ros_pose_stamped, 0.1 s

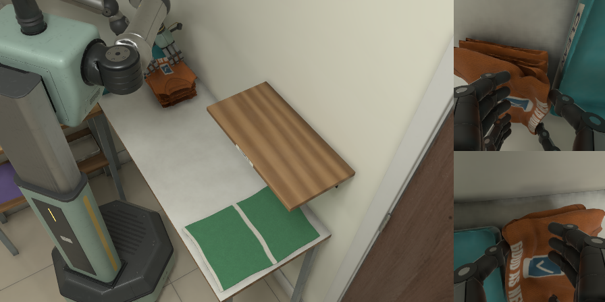R 646 -81 876, 12 -28 -95, -63 -76 14, 53, tips 0 -36 145, 23 34 146, 0 34 147, -23 34 147. L 563 -7 871, 18 -32 -93, 63 76 -15, 52, tips 0 36 145, 23 -34 147, 0 -34 147, -23 -33 146. Base. Camera -697 -831 2130, 59 22 -78, 36 -93 1
right_pose: {position: {x: 0.6464, y: -0.0805, z: 0.8765}, orientation: {x: 0.932, y: -0.326, z: 0.105, w: 0.114}}
right_gripper: {position: 0.0527}
right_thumb: {thumb_x: 0.0000, thumb_y: -0.0359, thumb_z: 0.1452}
right_index: {index_x: 0.0230, index_y: 0.0336, index_z: 0.1465}
right_middle: {middle_x: 0.0000, middle_y: 0.0345, middle_z: 0.1467}
right_ring: {ring_x: -0.0230, ring_y: 0.0339, ring_z: 0.1467}
left_pose: {position: {x: 0.5627, y: -0.0065, z: 0.8710}, orientation: {x: 0.319, y: 0.929, z: -0.126, w: 0.138}}
left_gripper: {position: 0.0523}
left_thumb: {thumb_x: 0.0000, thumb_y: 0.0356, thumb_z: 0.1449}
left_index: {index_x: 0.0230, index_y: -0.0340, index_z: 0.1467}
left_middle: {middle_x: 0.0000, middle_y: -0.0343, middle_z: 0.1469}
left_ring: {ring_x: -0.0230, ring_y: -0.0335, ring_z: 0.1463}
base: {forward: 0.0000, left: 0.0000, turn_left: 0.000}

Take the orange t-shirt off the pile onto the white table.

right_pose: {position: {x: 0.6463, y: -0.0804, z: 0.8774}, orientation: {x: 0.932, y: -0.326, z: 0.105, w: 0.114}}
right_gripper: {position: 0.0533}
right_thumb: {thumb_x: 0.0000, thumb_y: -0.0360, thumb_z: 0.1451}
right_index: {index_x: 0.0230, index_y: 0.0337, index_z: 0.1468}
right_middle: {middle_x: 0.0000, middle_y: 0.0341, middle_z: 0.1463}
right_ring: {ring_x: -0.0230, ring_y: 0.0340, ring_z: 0.1461}
left_pose: {position: {x: 0.5620, y: -0.0057, z: 0.8718}, orientation: {x: 0.319, y: 0.929, z: -0.126, w: 0.138}}
left_gripper: {position: 0.0526}
left_thumb: {thumb_x: 0.0000, thumb_y: 0.0356, thumb_z: 0.1448}
left_index: {index_x: 0.0230, index_y: -0.0342, index_z: 0.1467}
left_middle: {middle_x: 0.0000, middle_y: -0.0345, middle_z: 0.1469}
left_ring: {ring_x: -0.0230, ring_y: -0.0336, ring_z: 0.1462}
base: {forward: 0.0001, left: 0.0000, turn_left: 0.000}
